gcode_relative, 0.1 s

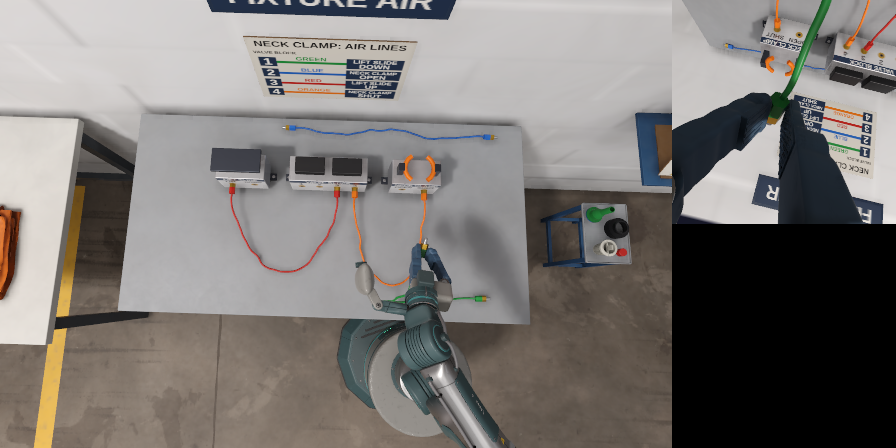R 387 -45 371, 67 -37 -64, 47 88 -1, 14. Base. Camera 365 172 1310, 16 -6 -99, -33 -94 0

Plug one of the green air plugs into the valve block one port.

G91 G1 X9.7 Y14.4 Z-17.4 A0.7 B1.0 C0.5 S0.0
